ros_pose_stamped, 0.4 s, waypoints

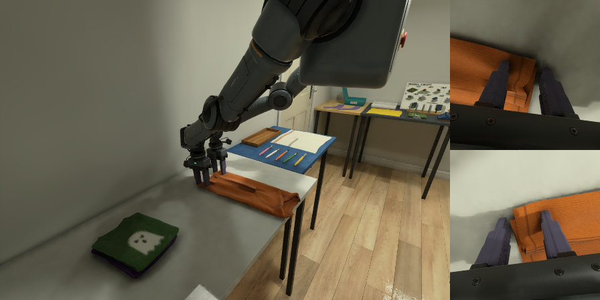R 516 -96 856, -12 0 -99, -99 -2 12, 42. L 513 33 856, -12 0 -99, 99 2 -12, 41. Base. Camera -101 665 1393, 56 -73 -40, -80 -60 -3
right_pose: {position: {x: 0.5163, y: -0.0963, z: 0.8555}, orientation: {x: 0.712, y: -0.700, z: -0.041, w: 0.041}}
right_gripper: {position: 0.0420}
left_pose: {position: {x: 0.5131, y: 0.0329, z: 0.8556}, orientation: {x: -0.700, y: -0.712, z: 0.041, w: 0.043}}
left_gripper: {position: 0.0413}
base: {forward: 0.0000, left: 0.0000, turn_left: 0.000}

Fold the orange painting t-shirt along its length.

right_pose: {position: {x: 0.5090, y: -0.0970, z: 0.8531}, orientation: {x: 0.711, y: -0.698, z: -0.058, w: 0.061}}
right_gripper: {position: 0.0222}
left_pose: {position: {x: 0.5060, y: 0.0325, z: 0.8535}, orientation: {x: -0.698, y: -0.711, z: 0.060, w: 0.059}}
left_gripper: {position: 0.0216}
